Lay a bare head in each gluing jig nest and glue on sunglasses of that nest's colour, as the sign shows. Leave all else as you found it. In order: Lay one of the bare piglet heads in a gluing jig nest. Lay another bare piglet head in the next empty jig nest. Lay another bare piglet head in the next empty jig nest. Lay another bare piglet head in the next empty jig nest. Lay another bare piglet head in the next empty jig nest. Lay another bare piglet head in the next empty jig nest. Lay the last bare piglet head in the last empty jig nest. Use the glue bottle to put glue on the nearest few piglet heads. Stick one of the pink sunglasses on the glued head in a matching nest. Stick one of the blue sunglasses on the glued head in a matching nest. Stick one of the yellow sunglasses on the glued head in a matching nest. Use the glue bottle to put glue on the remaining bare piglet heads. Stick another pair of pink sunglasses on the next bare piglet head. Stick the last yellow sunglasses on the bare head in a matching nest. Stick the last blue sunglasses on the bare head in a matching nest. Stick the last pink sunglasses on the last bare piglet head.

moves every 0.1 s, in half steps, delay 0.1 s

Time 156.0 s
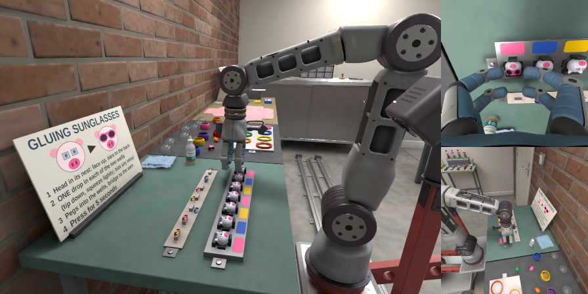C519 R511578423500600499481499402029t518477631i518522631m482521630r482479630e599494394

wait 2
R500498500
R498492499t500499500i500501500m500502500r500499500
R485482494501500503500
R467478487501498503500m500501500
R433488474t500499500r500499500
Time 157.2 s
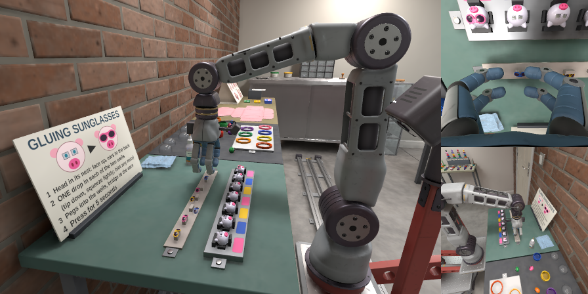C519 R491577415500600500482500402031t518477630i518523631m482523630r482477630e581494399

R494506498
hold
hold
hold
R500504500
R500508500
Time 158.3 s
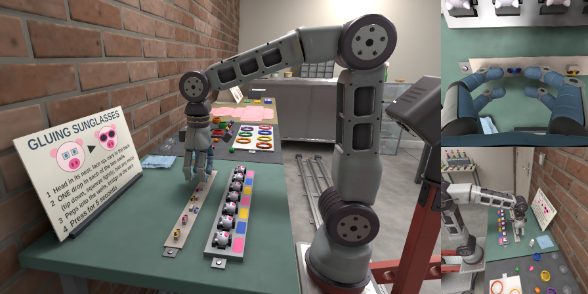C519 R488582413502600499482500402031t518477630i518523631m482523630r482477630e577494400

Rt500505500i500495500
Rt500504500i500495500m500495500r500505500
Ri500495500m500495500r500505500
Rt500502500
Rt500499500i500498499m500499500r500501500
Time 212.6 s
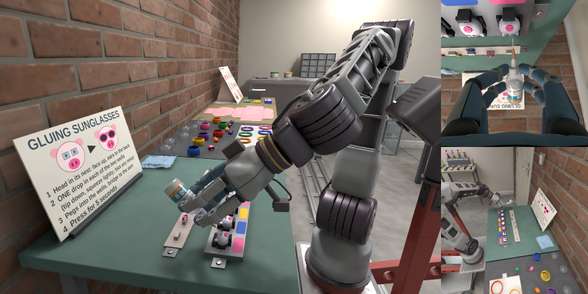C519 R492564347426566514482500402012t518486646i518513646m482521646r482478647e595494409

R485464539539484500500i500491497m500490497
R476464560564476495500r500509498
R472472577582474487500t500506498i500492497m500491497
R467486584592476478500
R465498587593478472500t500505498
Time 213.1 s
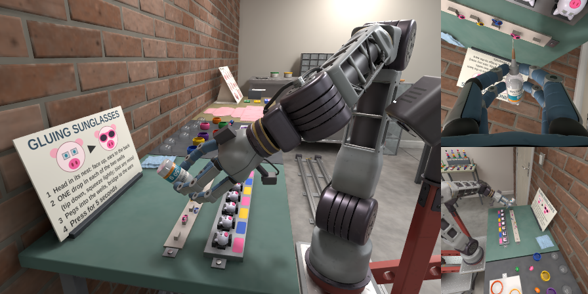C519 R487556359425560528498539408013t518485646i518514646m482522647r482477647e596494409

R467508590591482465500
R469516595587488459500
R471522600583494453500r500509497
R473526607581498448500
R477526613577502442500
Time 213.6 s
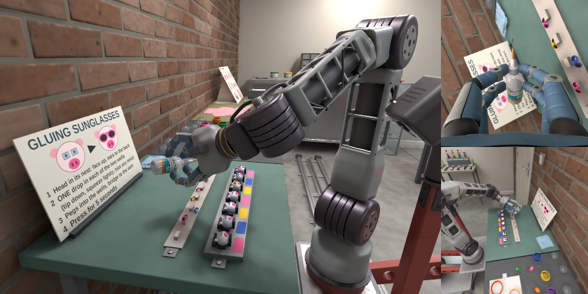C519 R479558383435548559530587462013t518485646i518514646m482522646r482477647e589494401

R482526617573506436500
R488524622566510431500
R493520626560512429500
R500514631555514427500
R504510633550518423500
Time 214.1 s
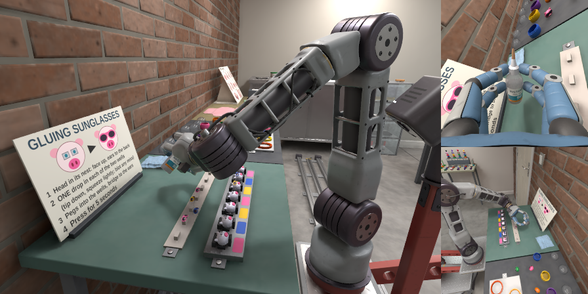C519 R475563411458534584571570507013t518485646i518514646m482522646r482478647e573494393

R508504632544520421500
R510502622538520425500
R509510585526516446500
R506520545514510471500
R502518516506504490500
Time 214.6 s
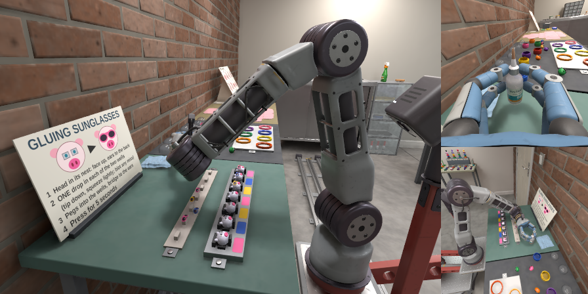C519 R477564444489514598599505510013t518485646i518514646m482522646r482478647e557497394

R500512504
hold
hold
hold
R500510500498500499500
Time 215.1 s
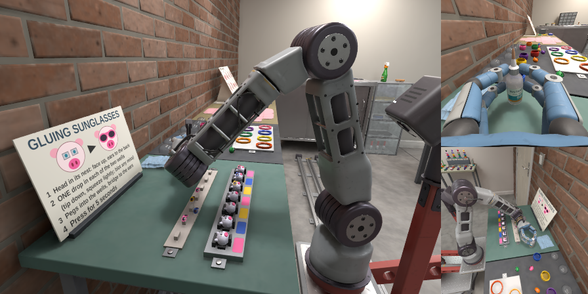C519 R477567446492511599600500508013t518485646i518514646m482522646r482477647e554498394

R502518501t500504498i500494498m500494498r500506498
R502520501t500501499i500498499m500498499r500502499
R500514500t500499500i500501500m500501500r500499500
hold
Rt500499500i500501500m500501500r500499500
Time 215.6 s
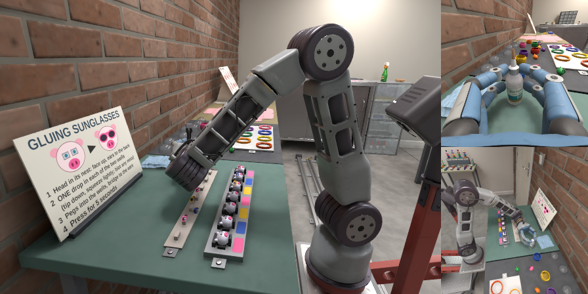C519 R478570446492512599600500508015t518484646i518515647m482523646r482476647e552499394

Rt500499500i500501500m500501500r500499500
Rt500497500i500503500m500503500r500497500
Rt500492500i500508500m500506500r500494500
Rt500489500i500513500m500509500r500491500
Rt500488500i500514500m500510500r500490500
Rm500507500r500494500
Rm500503500r500498500
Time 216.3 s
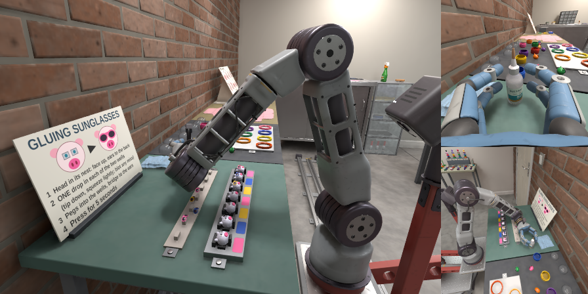C519 R478571446492512599600500508039t518472646i518527647m482532647r482467647e552499394

Rm500499500r500501500
Rr500502500
Rm500497500r500503500
Rm500498500
hold
R501500498t500497500i500503500m500502500r500498500
R500496494t500494500i500506500m500506500r500494500
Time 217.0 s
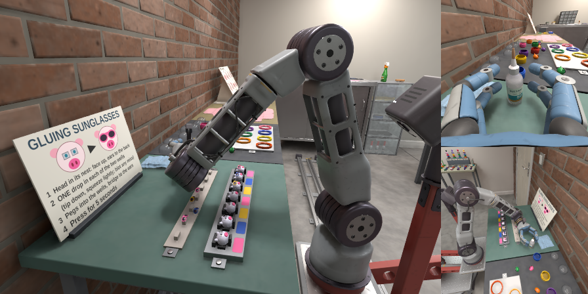C519 R478571446492512599600500508048t518468646i518532647m482532647r482468647e552499394

R501486486t500491500i500509500m500509500r500491500
R502466467t500491500i500509500m500509500r500491500
R503454454
R503454454
R502468467
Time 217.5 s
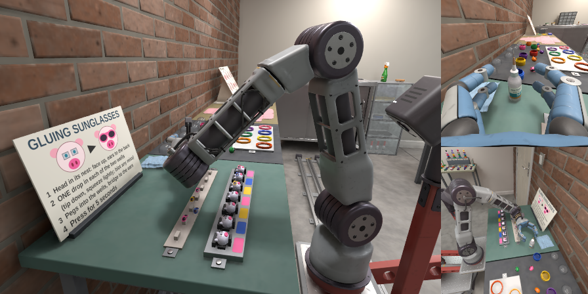C519 R478564439492512599600500508069t518457646i518542647m482542647r482458647e556498393

R502482484
R500494494500500500500
R500500500
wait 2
Rt500498501i500503501m500503501r500497501
Rt500489503i500511502m500512502r500489502
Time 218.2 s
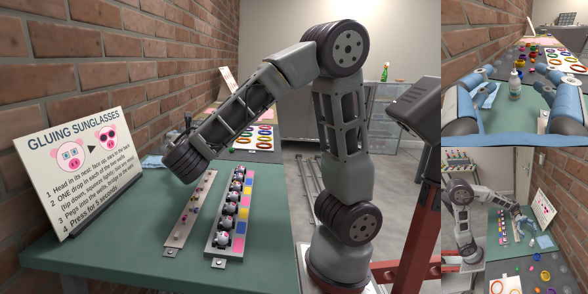C519 R479561436492512599600500509070t518457646i518543647m482543647r482457647e558497392

Rt500481502i500522501m500522501r500478501
Rt500474499i500523500m500523500r500474499
Ri500520498m500520498r500480498
Rt500489498r500489498
Rt500496499
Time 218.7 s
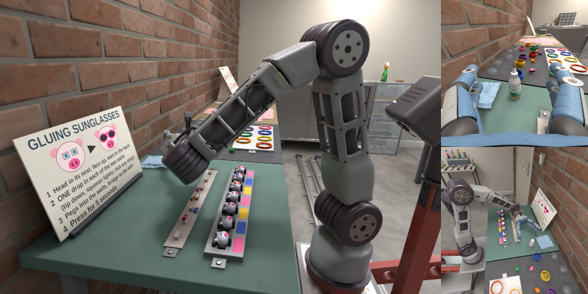C519 R479561436492512599600500508126t518428647i518571648m482571648r482428647e558497392

hold
Rt500501500
Rt500509500i500496500m500496500r500504500
R501500498497500501500t500513500i500493500m500493500r500507500
R500502496494502504500t500511500i500490500m500490500r500510500
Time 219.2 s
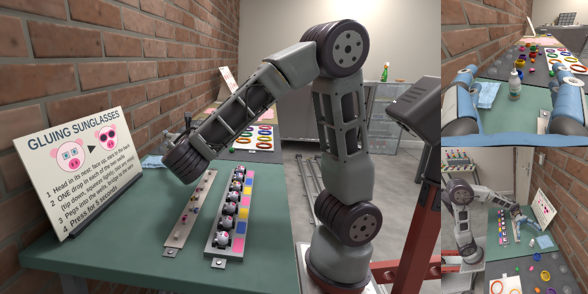C519 R479561436492512599600500508126t518429647i518572647m482573647r482427647e558497392

R499504491492504510500t500508499i500490499m500490499r500510499
R499508487488506515500t500505500i500490500m500490500r500510500
R501510481482508519500t500504500i500490500m500490500r500511500
R501510477476512523500t500504500i500489500m500489500r500511500
R500512474472514528500t500505500i500489500m500489500r500511500
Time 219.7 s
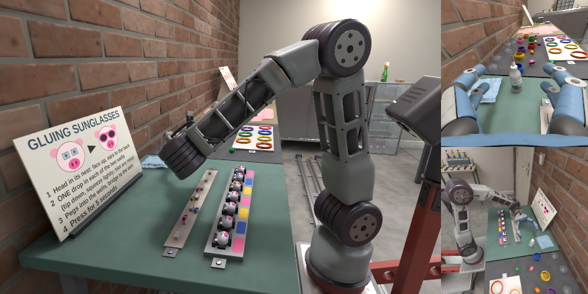C519 R479562432495523597599512503096t518444647i518555647m482555647r482445647e559497392

R500512472470516527500t500506500i500489498m500489498r500511497
R500510472470516527500t500507500i500489494m500489494r500511493
R500510474472518528500t500508500i500489489m500489489r500511489
R500512474472520528500t500508497i500490486m500489486r500510487
R501512477471522525500t500509493i500490489m500490489r500510490
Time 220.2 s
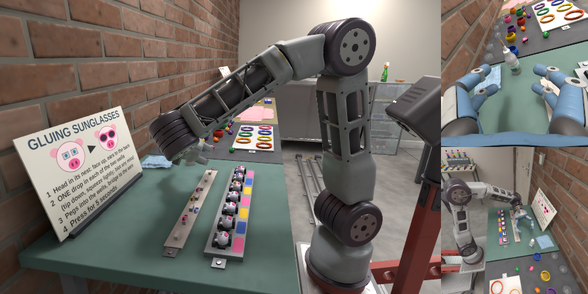C519 R479566425500546589593533483067t518454647i518536639m482537639r482464638e561497392

R501510477471522523500t500509489i500490494m500490494r500510494
R501510477473522524500t500509487i500491498m500492498r500508498
R501510477473522524500t500509491i500497500m500496500r500503500
R502510479472524521500t500508495i500497500m500497500r500503500
R502510479472526521500t500508498
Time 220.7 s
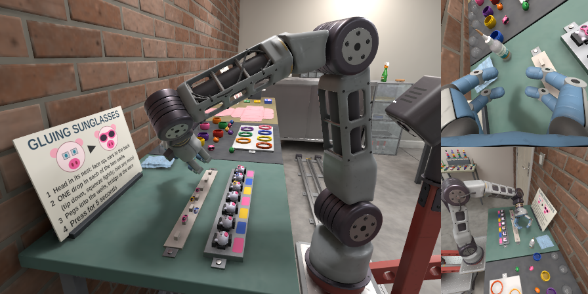C519 R479569419504565576580543459041t518468632i518525631m482525631r482475630e563496393

R502512479473528519500t500497502i500498499m500498499
R502510479473528519500t500501499i500494498m500494498r500506498
R502512479474528518500t500502499i500499500m500499500r500501500
R502510479474530518500i500499500m500499500r500501500
R502512479474530516500t500503500i500503501m500503501r500497501
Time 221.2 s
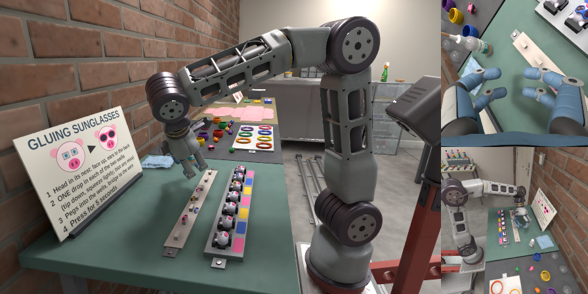C519 R480573413508583555557541429031t518474630i518521630m482521630r482479630e564496395

R503512482475532514500t500502501i500502501m500502501r500498501
R503512482475532514500
R503512482474534511500t500501500
R504512480474534511500
R505514483475534509500
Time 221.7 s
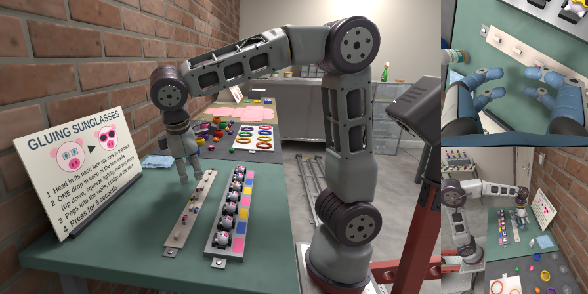C519 R481576407511594532529528409031t518476631i518523631m482523631r482477631e566495396

R505514483476534508500
R504516484476536506500
R504514484476536506500
R506514485479532505500
R505512487482526502500
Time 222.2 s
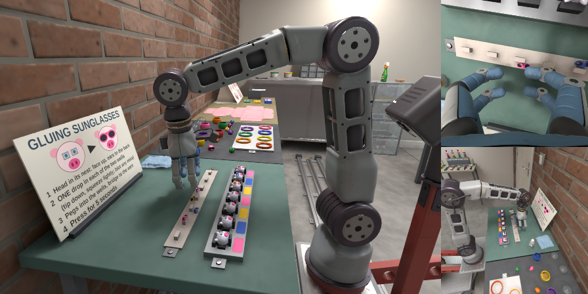C519 R482580402512599511501511401031t518477631i518523631m482523631r482477631e566495398

R504510489487522501500
R502506494491516501500
R501504496494510500500
hold
hold
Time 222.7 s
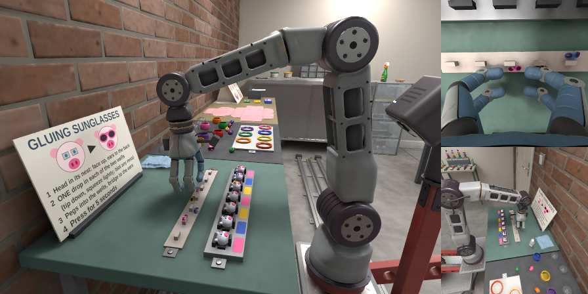C519 R483582400512599498483500401031t518477631i518523631m482523631r482477631e567495399

hold
R500504500
R500510500
R500512500
R502512501
R502510501
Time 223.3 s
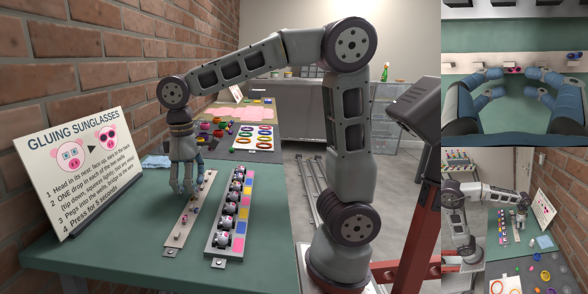C519 R483583400512599498483500401031t518477631i518523631m482523631r482477631e566495399

R500508500t500502500i500498500m500498500r500502500
R498506499t500505500i500495500m500495500r500505500
Rt500505500i500495500m500495500r500505500
Rt500504500i500495500m500495500r500505500
Rt500503500i500495500m500495500r500505500
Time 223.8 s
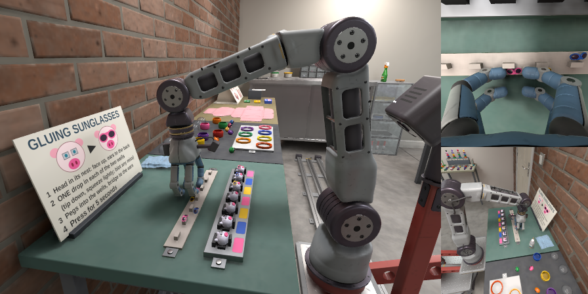C519 R483585400512599498483500401023t518481631i518520631m482520631r482480631e566495399

hold
Rt500498499i500499499m500499499r500501499
Rt500501498i500496498m500497498r500503498
R500500500i500495497m500496497r500504497
R500494500t500504499i500494498m500495498r500505498
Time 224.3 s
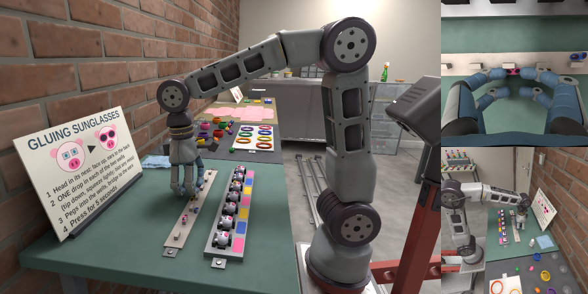C519 R483585400512599498483500401019t518481630i518516630m482514629r482485630e566495399

R509480493501502503500
R526462482502504507500r500503500
R556452462502508507500i500494498
R587454442502510507500t500505498m500499501
R596470437501508503500t500504498i500495498m500500501r500499500
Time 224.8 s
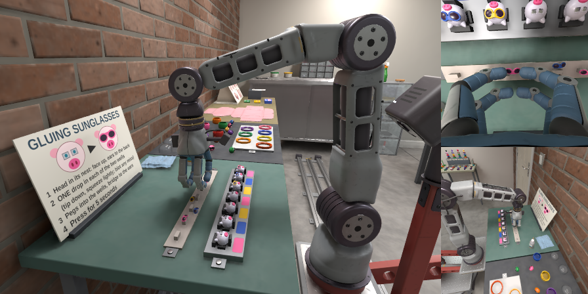C519 R490578395508600498479500402018t518481631i518515631m482510628r482490628e575494399

R581492446501506498500r500500501
R550508466t500505498i500494498m500499500r500501500
R523510485r500501500
R506506496501500498500i500493497
R500504500
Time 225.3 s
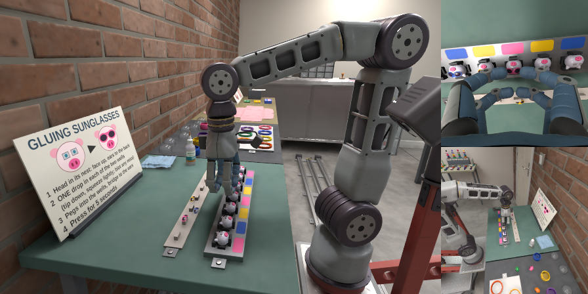C519 R505576385508600499476501403018t518482631i518516631m482509629r482491629e591494399

hold
hold
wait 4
R500500500501500509500
R500500500502500516500
R500500500505500521500
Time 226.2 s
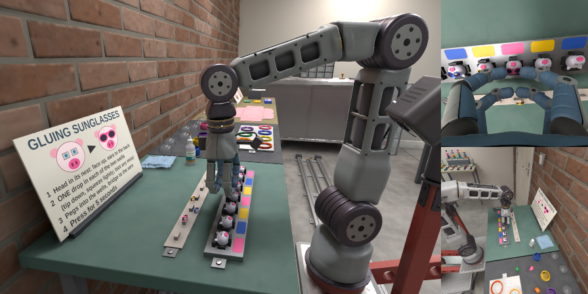C519 R505577385508600499476501403018t518482631i518516631m482509628r482491629e592494400

R500502500505500521500
R501502498503500514500
R501500498
hold
hold
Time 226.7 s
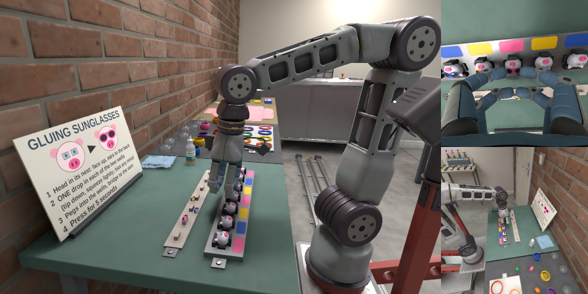C519 R504577385493600502476500403018t518482631i518516631m482509628r482491629e599494401

hold
R500500500500498500500
R500502500500494500500
hold
R500502500
R500502500
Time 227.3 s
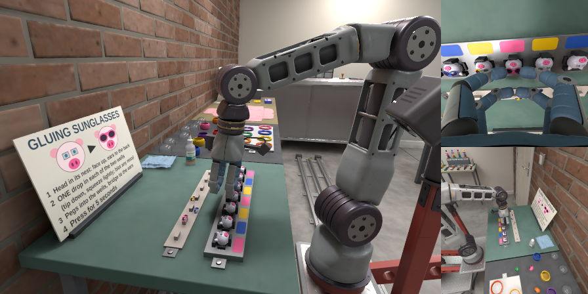C519 R504577385493600502478500402018t518482631i518516631m482509628r482491629e599494401

hold
hold
hold
R500502500
hold
R500504500
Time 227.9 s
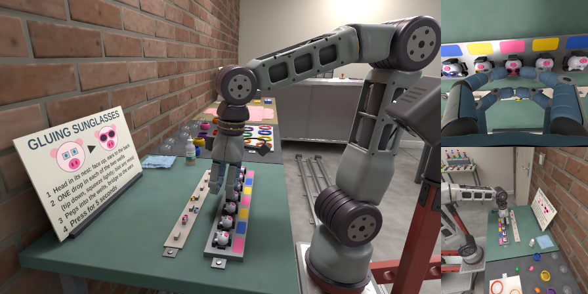C519 R504578385493600502478500402018t518482631i518516631m482509628r482491629e599494401

R500504500
hold
R500504500
hold
hold
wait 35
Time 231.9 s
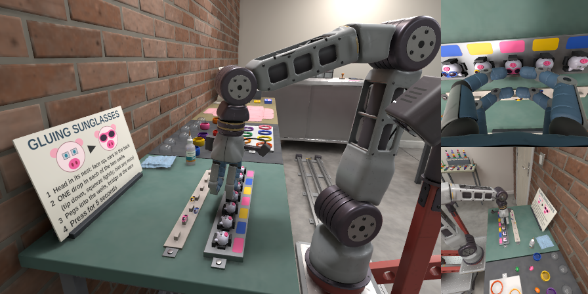C519 R504578385493600502478500402018t518482631i518516631m482509628r482491629e599494401

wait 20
Rt500502499i500496499
R500502500t500499500i500499500
Ri500501500m500501500r500499500
R500500500t500499500
Rt500499500i500502500m500502500r500498500
Rt500498500i500502500m500502500r500498500
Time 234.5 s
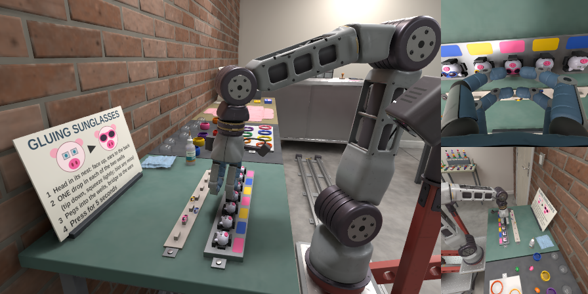C519 R504578385493600502478500402019t518481631i518516631m482510629r482490629e599494401

Rt500496500i500505500m500509501r500491501
Rt500496500i500505500m500511502r500490502
Rt500498500r500491502
hold
Rt500501499
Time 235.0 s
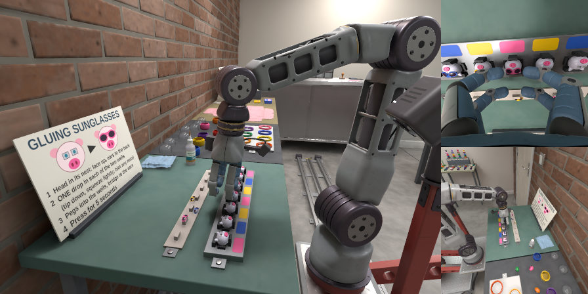C519 R504578385493600502478500402028t518477631i518521631m482518630r482482630e599494401

hold
Rt500501500r500499500
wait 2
R500496500
R497492501t500499500i500501499m500502500r500499500
R486486503498500499500
R467484506498500495500r500499500
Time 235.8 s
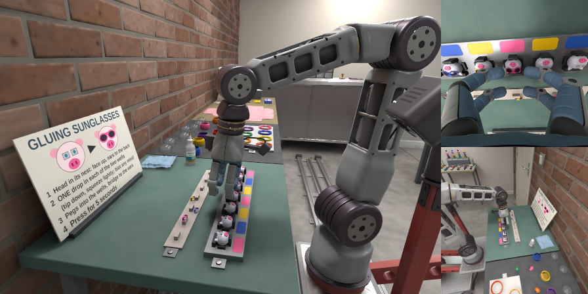C519 R504577385493600502478500402028t518478631i518522631m482522630r482478631e599494401

R431496511497500486500i500501500
R404516516495498479500
R401530517494498478500
R419532513494498483500
R451526509496498488500
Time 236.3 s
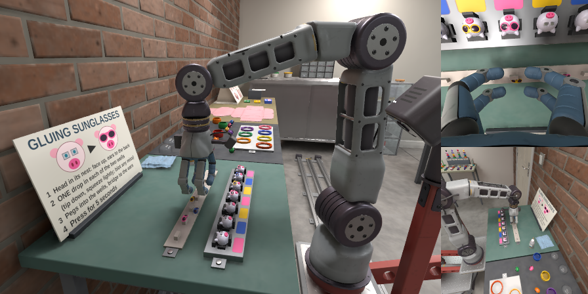C519 R490577388504600499479500402030t518477631i518523630m482523630r482477631e576494398

R477518504
R496506500501500498500
hold
R500500500
hold
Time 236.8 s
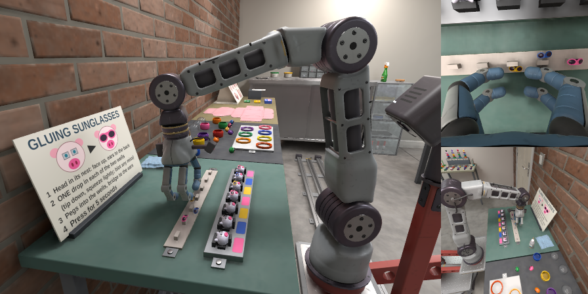C519 R481582389512599497480500402030t518477631i518523630m482523630r482477631e565496397

hold
R500504500
R500510500
R500512500
R500512500
R500510500
R500508500t500502500i500499500m500498500r500502500
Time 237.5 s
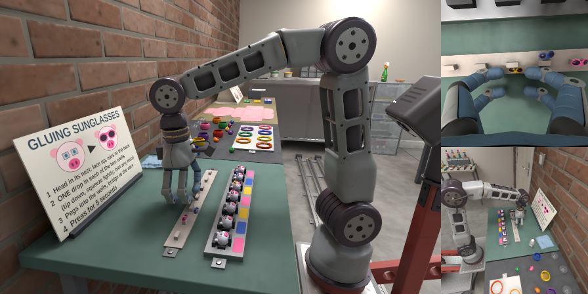C519 R481584389512599497480500402030t518477631i518523630m482523630r482477631e564496397

R500506500t500505500i500495500m500495500r500505500
Rt500505500r500505500
Ri500495500m500495500r500505500
Rt500502500i500495500m500495500r500504500
Rt500502500r500503500
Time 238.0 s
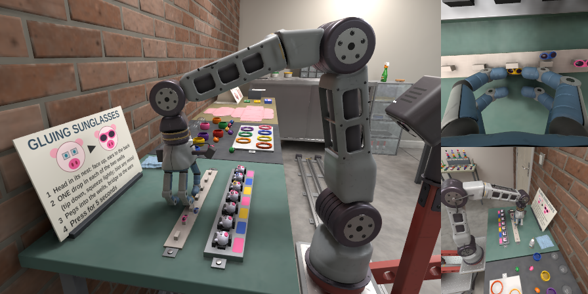C519 R481585389512599497480500402021t518482631i518519630m482519630r482482631e564496397

Rt500498500i500499500m500499500
Rt500500498i500497498m500498498r500503498
R500500500t500501498i500495497m500497498r500504497
R500494500t500504499i500494498m500495498r500506498
R507480492499500502500r500504499
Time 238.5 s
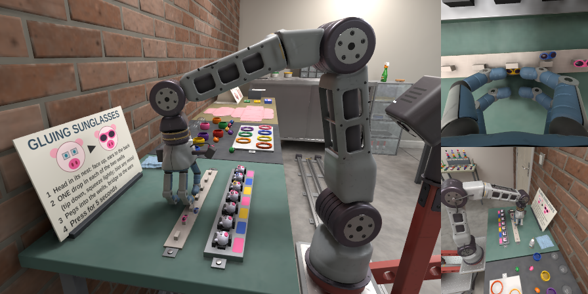C519 R481585389512599497480500402019t518482630i518516630m482514629r482486629e564496397

R526462478500498504500
R554452457500494504500t500504498
R585454432502490505500t500505497r500501500
R593472427502488501500
R578492438503490497500
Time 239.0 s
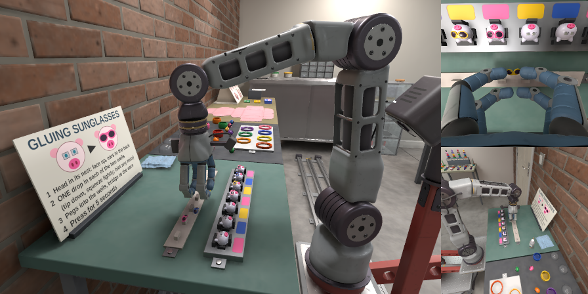C519 R494576379508600499485500401018t518482631i518516631m482510628r482491628e576494397

R550508462502494494500
R523510481
R506508496499498497500
hold
hold
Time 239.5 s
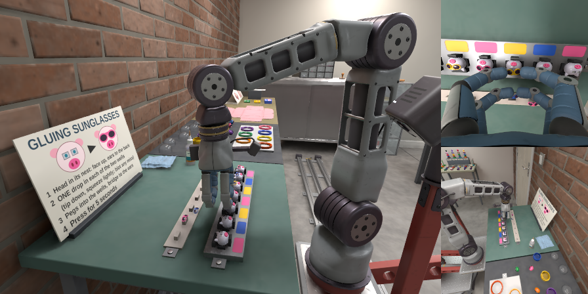C519 R503577372511599500489502401018t518482631i518516631m482510628r482491628e584493398

hold
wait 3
R501502503500514500500
R503504503500526500500
R503502503500522500500
hold
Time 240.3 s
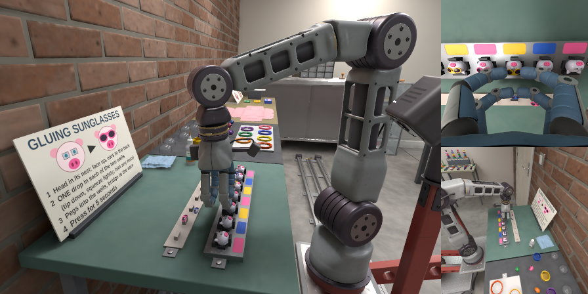C519 R503577373511599500483501401018t518482631i518516631m482510628r482491628e585493398

R500500500
hold
hold
R500504500500502500500
R500506500
R500506500500502500500
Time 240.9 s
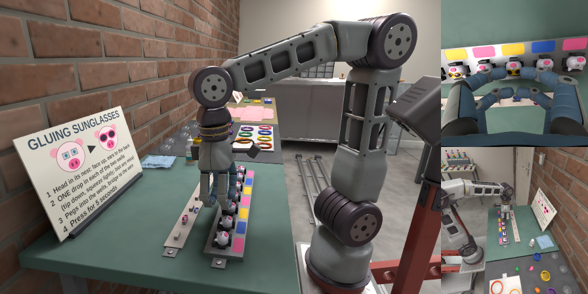C519 R503578373511599499476502403018t518482631i518516631m482510628r482491628e585493398

R500504500
hold
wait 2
R500502500
R500504500
R500506500
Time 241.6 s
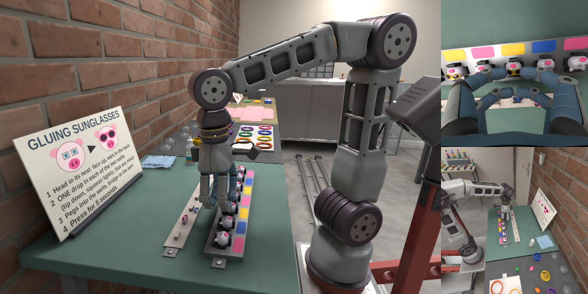C519 R503578373511599499475501403018t518482631i518516631m482510628r482491628e585493398

hold
hold
hold
hold
hold
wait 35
